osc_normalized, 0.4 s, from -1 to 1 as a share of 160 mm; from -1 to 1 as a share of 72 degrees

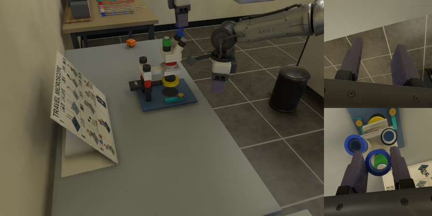R 315 124 355, -9 5 -100, 12 99 3, 35. L 280 410 233, 0 0 -100, -45 -89 0, 44. Base. Camera 645 1016 694, -21 -74 -64, -96 27 -1

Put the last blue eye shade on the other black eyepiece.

[-0.111, 0.118, -0.166, -0.026, 0.000, 0.073, 0.38, 0.000, 0.000, 0.000, 0.000, 0.000, 0.000, 0.07, 0.000, 0.000, 0.000]
